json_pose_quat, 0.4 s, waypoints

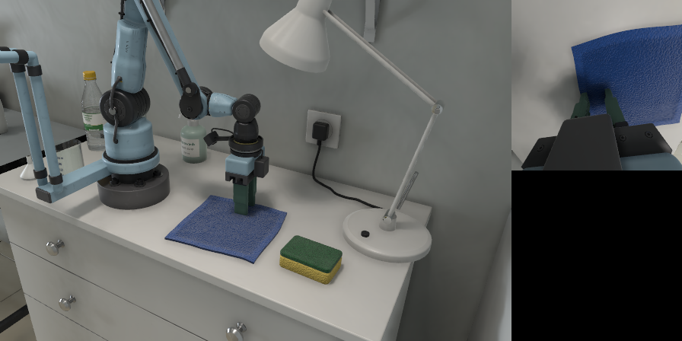R 254 67 815, 0 0 -100, 14 -99 0, 31. Camera 656 -615 1279, -44 79 -43, 87 50 3
{"arm": {"position": [0.254, 0.067, 0.815], "rotation": [0.001, 0.998, 0.070, 0.000], "gripper": 0.031}}

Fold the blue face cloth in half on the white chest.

{"arm": {"rotation": [0.001, 0.998, 0.068, 0.000], "gripper": 0.027}}
